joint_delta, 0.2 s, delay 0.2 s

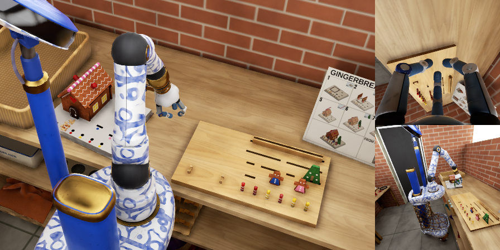R joints -23 16 -9 127 -27 26 73, 471 42 977, 28 -18 -94, 76 -55 34, 24, tips 0 -20 146, 18 10 147, -17 10 146. Torso joints 576. Base. Camera -697 -444 2216, 65 24 -72, 38 -92 3

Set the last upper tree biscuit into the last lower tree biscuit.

R589522450499499473493499t500500500i499500500m500499500 B500500500
